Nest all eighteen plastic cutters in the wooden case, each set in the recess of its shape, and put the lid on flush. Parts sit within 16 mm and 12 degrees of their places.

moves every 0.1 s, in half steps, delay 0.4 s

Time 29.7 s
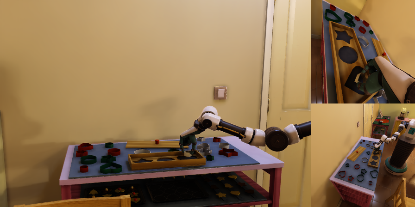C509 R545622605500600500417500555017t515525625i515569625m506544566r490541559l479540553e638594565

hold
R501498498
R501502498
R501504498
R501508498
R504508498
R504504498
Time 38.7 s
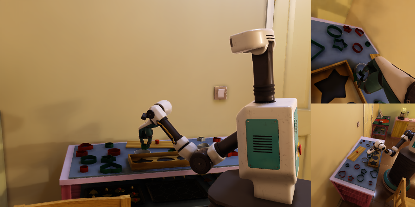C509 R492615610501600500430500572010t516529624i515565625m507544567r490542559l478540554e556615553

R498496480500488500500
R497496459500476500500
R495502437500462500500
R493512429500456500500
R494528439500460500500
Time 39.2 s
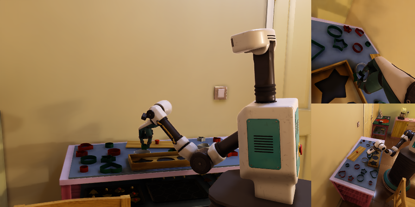C509 R492615610501600500430500572010t516529624i515565625m507544567r490542559l478540554e556615552

R498540457500470500500
R499546478499484502500
R499540490499494502500
R501526498
hold
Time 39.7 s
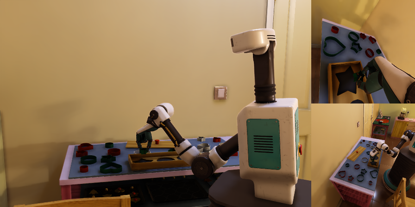C509 R491618597501600501413500549010t516529624i515565625m507544567r490542559l478540554e557619546

hold
hold
hold
R502498497500498500500
R502500497500496500500
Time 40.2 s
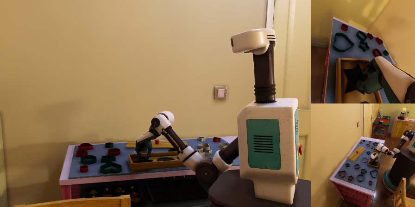C509 R490626595500600500409500542010t516529624i515565625m507544567r490542559l478540554e561623543

R502504497
R501506498
R501508498
R501506498
hold
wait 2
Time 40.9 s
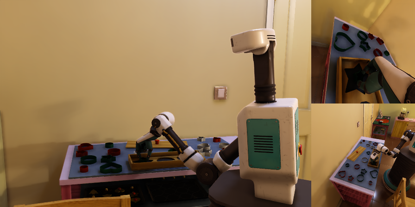C509 R491628595500600500409500541010t516529624i515565625m507544567r490542559l478540554e562624544

R501494498t500502500i500498500
R501492498t500499500i500501500
R499486497t500497500i500503500
R500470496t500495500i500504500
R501450498t500487500i500513500m500500502r500500502l500500502
R508436507500504500500t500484500i500515500m500501503r500500503l501499504
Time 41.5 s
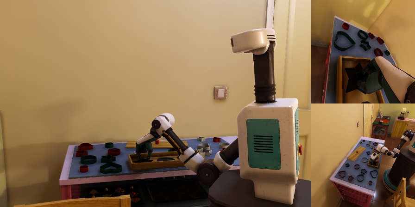C509 R491629595500600500409500541010t516529624i515565625m507544567r490542559l478540554e562624544

R516436521500510500500m500500506r500501503
R533450550500522500500r500500502l501499503
R550468576500534500500m500500504r500500502
R561486594501540498500l500500502
R561492597500540500500r500500502
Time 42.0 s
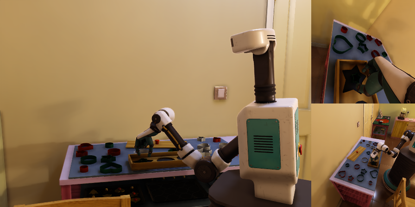C509 R491622595500600500409500541024t515520625i515574625m507544568r490542560l478540555e559621546

R561496594500540500500i500501500r500499501
R562496592502542501500r500499501
R563496593503540499500r500499501
R564496591501540498500
R567496591500540500500
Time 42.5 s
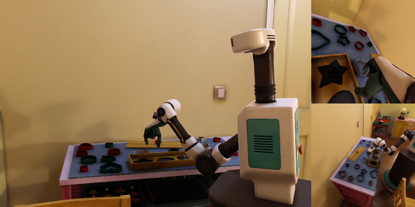C509 R502614614500600500423500564038t515510624i515582625m507544574r490542564l479539559e565619560

R571496588500540500500
R575496586502540501500
R579494582503540499500
R582496577501540498500
R585496573501540498500
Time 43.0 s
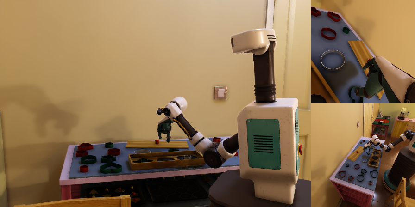C509 R518614637500600500450501586039t515510624i515583625m507544574r490541566l478539560e576616575

R588496571500542500500
R591496570502542501500
R594496565502540501500
R595496559501540498500
R599494556501540498500
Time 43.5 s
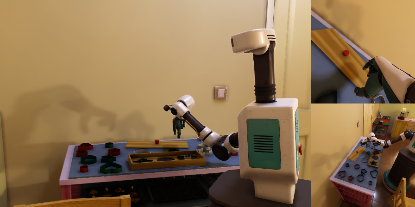C509 R537614658500600500482500598039t515510624i515583625m507544574r490541566l478539560e588611587

R599494552501538498500
R602494551502530501500
R605494550500522500500
R607496551
R603498549
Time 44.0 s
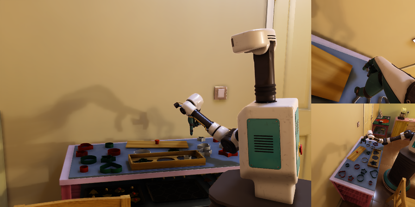C509 R560614675500600500517500599039t515510624i515583625m507544574r490541566l478539560e600604594

R598508546
R586518539
R559532526
R529538510
R507528500
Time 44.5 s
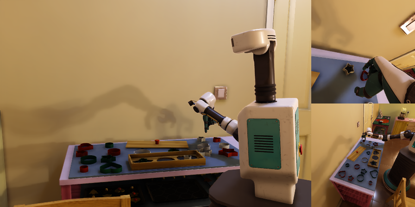C509 R586614688500600499532501595039t515510624i515583625m507544574r490541566l478539560e617596600

hold
hold
hold
R502496497
R502500497502502501500
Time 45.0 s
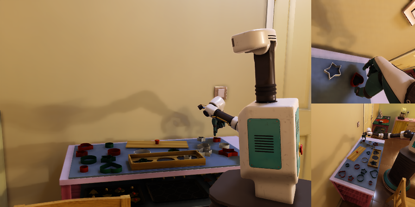C509 R598622695500600499532501595039t515510624i515583625m507544574r490541566l478539560e626593600

R503506495
R503516495
R503524495
R500528496
R500524496
R502516497
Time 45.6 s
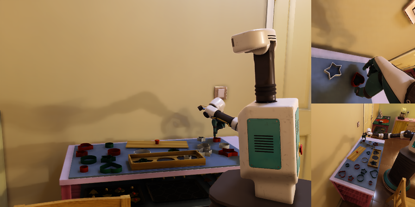C509 R598623694500600500533500594039t515510624i515583625m507544574r490541566l478539560e627594600

hold
hold
hold
hold
hold
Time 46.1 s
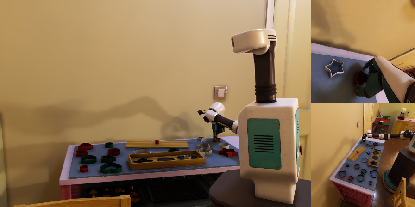C509 R598629694500600500533500594039t515510624i515583625m507544574r490541566l478539560e627596599

Rt500512500i500488500
hold
Rt500507500i500493500
Rt500502499i500497499m500500499r500500499l500500499
Rt500503499i500496499m500500497r500500497l501500497
Rt500505499i500494499
R500484496t500506500m500500497r500500497l501500497
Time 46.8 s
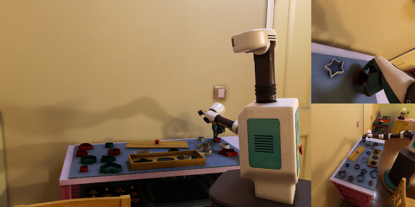C509 R599630694500600500533500594026t515518625i515575626m507544574r490541566l478539560e627596598

R500462496m500500497r500500497l500500498
R499440495500496500500m500500497l500501498
R492430490500490500500m500500497r500501498
R473438482500476500500
R448454469502454501500
R429472458500438500500
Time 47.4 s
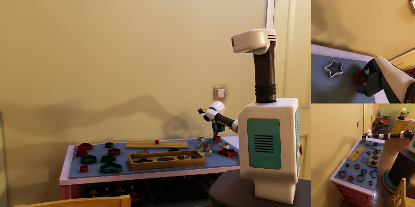C509 R598626694500600500533500594026t515518625i515574625m507544569r490540561l479539555e627595599

R419486452499432502500
R416494453499430502500
R415496455499430502500
R416496453500430500500
R416496450501432503500
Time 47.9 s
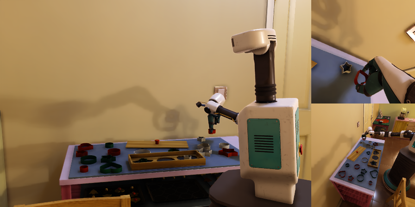C509 R588615689500600500500500600026t515518625i515574625m507544567r490541560l479540555e634588600

R419496445501432503500
R425496442500432500500
R432496434500432500500
R438496428500432500500
R448494423500432500500
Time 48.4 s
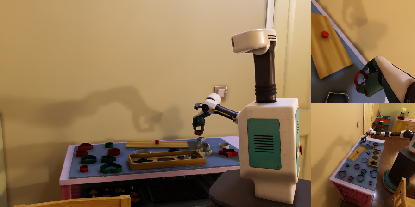C509 R569615679500600500450500586026t515518625i515574625m507544567r490541560l479540555e635588600

R455494415499430502500
R465496410499430502500
R475496409500432500500
R483496406500434500500
R491498404500432500500
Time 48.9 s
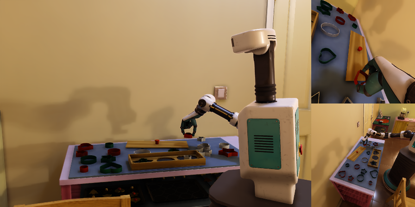C509 R551615661500600500408500539026t515518625i515574625m507544567r490541560l479540555e629592600

R500498402500432500500
R504496403500432500500
R504496403498432499500
R504498403498432499500
R505502405498432499500
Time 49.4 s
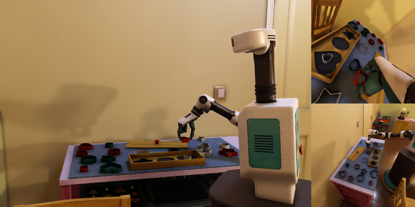C509 R546615638500600501402500481026t515518625i515574625m507544567r490541560l479540555e630592600

R505508405500432500500
R505520421500442500500
R503534448498460499500
R502534473499478497500
R502520489499490497500
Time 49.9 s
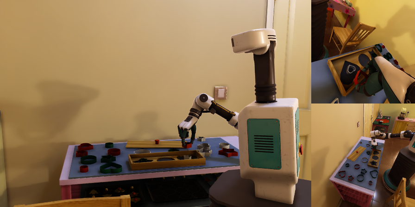C509 R546615617499600500424500435026t515518625i515574625m507544567r490541560l479540555e628594599

hold
R501496498500500500500
hold
hold
R501498498
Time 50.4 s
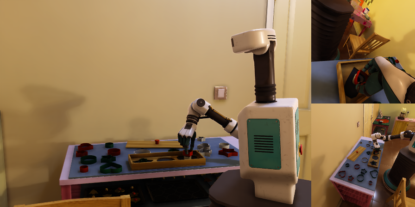C509 R547622606500600500449500414026t515518625i515574625m507544567r490541560l479540555e623602596

R499500497500502500500t499505499i501495500m500500499r500501499l500500499
R499504497
R499506497
R501508498
R501510498
R501510498
R499510497
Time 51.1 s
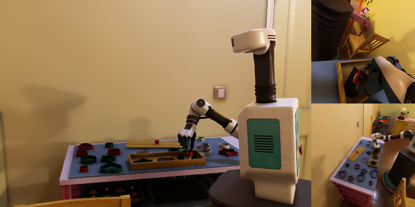C509 R547622606500600500448500415026t514519624i515574625m507544566r490542559l478540554e623602596

R499510497
R500510496
R502508497
R501508498
R501504498
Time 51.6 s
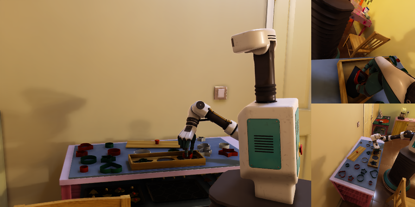C509 R547625606500600500448500415026t514519624i515574626m507544566r490542559l478540554e623604595

Rt501505499
hold
hold
Rt500503500i500497500
R499494497t500501500i500499500
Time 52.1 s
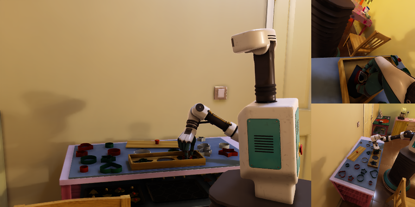C509 R547628606500600500448500415026t514519624i515574626m507544566r490542559l478540554e623605594

R499492497t500498500i500502500
R501488498t500496500i500504500
R502468497t500493500i500508500m500500501r500500501l500500501
R502448501502502501500t500495500i500506500m500499504r500498503l500499502
R503434515502514501500m500500506r500498504l501498503
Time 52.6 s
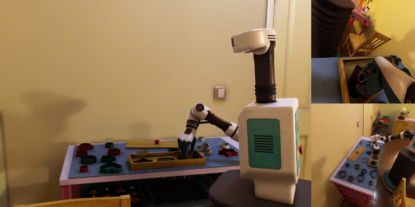C509 R547628606500600500448500415026t514518624i515575626m507544566r490542559l478540554e623605594

R506436534500528500500m500500506l501499503
R509454563500548500500t501500500r500500502
R514474587500562500500r500500502l500500502
R514490601500570500500r500500502
R514494601500570500500r500500502
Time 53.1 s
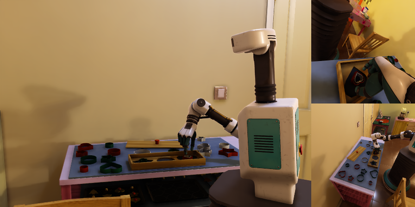C509 R547620607499600500445500416036t514512624i515582626m507543570r490540562l479539556e624600597

R514496601502570501500m500500501l500501501
R519496602502572501500
R523498602502572501500
R526498601502572501500
R530498599502572501500
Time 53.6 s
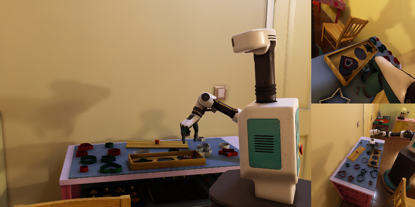C509 R550614628500600500412500453036t515512624i515582626m507544574r490540565l479538559e634587601

R535496598500572500500
R539496595500572500500
R542498594501572498500
R547498590503572499500
R549498590503572499500
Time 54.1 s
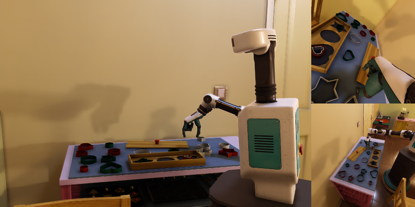C509 R555614654499600500401499512036t515512624i515582626m507544574r490540566l479539559e639581601

R554498590503572499500
R553500587500570500500
R552508584500570500500
R548520577501568498500
R532538549499548497500
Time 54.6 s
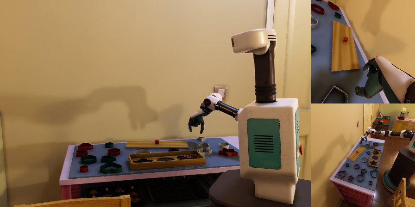C509 R566614678499600500426499567036t515512624i515582626m507544574r490540566l479539559e634586601

R515544523499526497500
R505532503501510498500
hold
hold
hold
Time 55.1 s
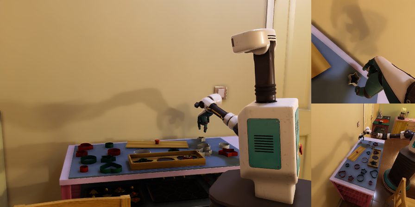C509 R578618698499600500472500596036t515512624i515582626m507544574r490540566l479539559e614591602

hold
hold
hold
R500496496
hold
hold
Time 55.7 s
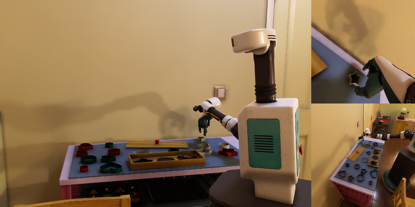C509 R578622699499600500476500597036t515512624i515582626m507544574r490540566l479539559e613593601

R501502494501500498500
R501510494
R501522494
R502528497
R502526497
R502520497
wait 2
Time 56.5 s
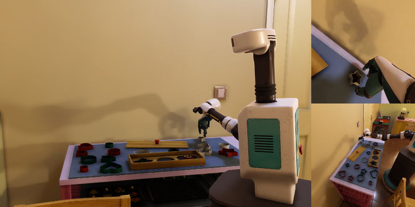C509 R578625698500600500476500597036t515512624i515582626m507544574r490540566l479539559e613594601

R500494496500500500500
hold
hold
Rt500512500i500489499
hold
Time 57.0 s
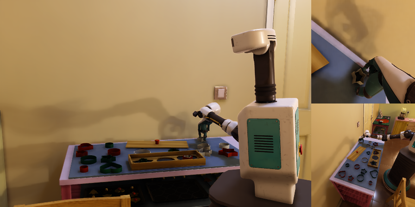C509 R578630698500600500476500597036t515512624i515582626m507544574r490540566l479539559e613596600

Rt500511500i500488500
Rt500509500i500490500
Rt500501500i500497500m500500499
Rt500503499i501496499m500500497r500500497l500500498
R502484497t500506499i501494499
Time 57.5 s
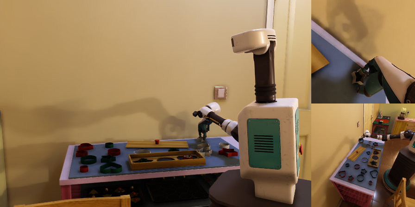C509 R578630698500600500476500597027t515518624i515576625m507544574r490540566l479539559e613596600

R502462497m500500497r500500497l501500497
R499442495m500500497r500500497
R493432489500498500500m500500497l500501498
R472440477500494500500m500500497r499501498l500501498
R444452458500486500500i501494499
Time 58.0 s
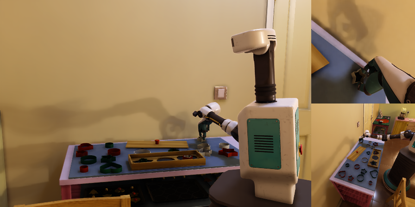C509 R578629698500600500476500597016t515525624i515568625m507544572r490540563l478539558e613596600

R418472442500480500500t501506499m500500498r500501499l500500499
R406486435500478500500r500501499l500500499
R402494433500478500500
R402498430500478500500
R403496431500478500500
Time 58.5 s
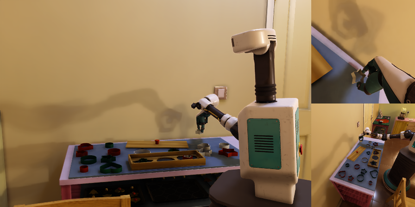C509 R573616695500600500472500596016t515525625i515568626m507544568r490541560l479540555e611593601

R405496430497478501500
R407494429497480501500
R410496424500480500500
R413496419500478500500
R416496413500478500500
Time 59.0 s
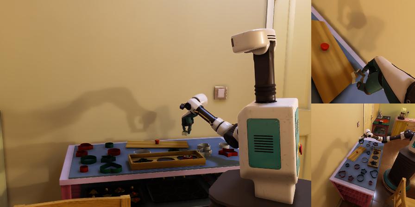C509 R549615679501600501455500589016t515525625i515568626m507544566r490542559l478540554e602600597

R422496412499478502500
R427498408499478502500
R431498404500478500500
R435496401500478500500
R440496397500480500500
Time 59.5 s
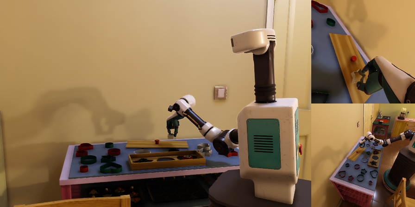C509 R529615663501600500441500581016t515525625i515568626m507544566r490542559l478540554e587607589

R445496396500480500500
R449496393498478499500
R454496394498478499500
R455498392500478500500
R453498391499478502500
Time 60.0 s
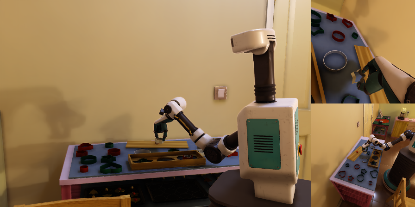C509 R512615640500600500427500568016t515525625i515568626m507544566r490542559l478540554e575613577

R454500394499478502500
R455508399500480500500
R466522420498484499500
R478534450498490499500
R493534477
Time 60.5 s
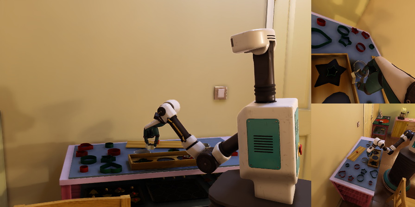C509 R498615611500600500415500552016t515525625i515568626m507544566r490542559l478540554e564618560

R500520493500498500500
hold
hold
hold
hold
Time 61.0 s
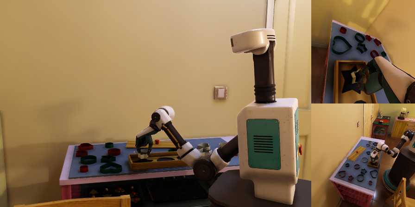C509 R491620595500600500409500542016t515525625i515568626m507544566r490542559l478540554e559621545

hold
hold
R501496498
hold
R501496498
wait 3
R499498497
R499502497
R501506498
R501508498t502506499
R501508498
R502508497
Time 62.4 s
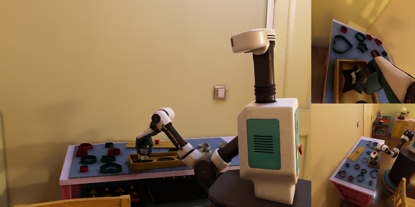C509 R491622595500600500409500542016t515525625i515568626m507544566r490542559l478540554e560622545

R502510497
R499510497
R499510497
R501508498
R502508497
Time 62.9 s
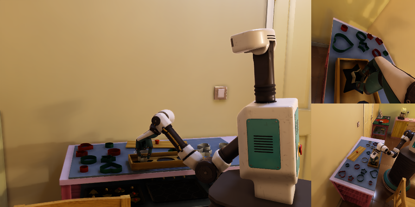C509 R491625595500600499409501542016t517525625i515568626m507544566r490542559l478540554e561623545

hold
hold
Rt499506499
hold
Rt499505499i500495499
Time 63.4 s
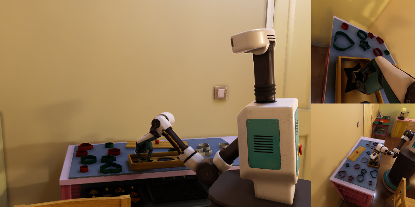C509 R491628595500600499409501542016t517525625i515568626m507544566r490542559l478540554e562624544

Rt500502499i500498499
R501494498t501499500i500501500
R501492498t501497500i500503500
R501490498t501496500i501504500
R499476497t500489500i501511500m500500503r500500502l500500502
